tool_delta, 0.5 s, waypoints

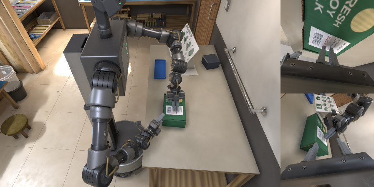R 90 921 629, 60 9 79, 16 -99 -2, 61. L 189 946 720, 4 88 -47, 100 0 7, 12. Base. Camera 1821, -3 74 68, 100 5 0

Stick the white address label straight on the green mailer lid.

R464551457500500500510 L507494510500500500500 B500500500
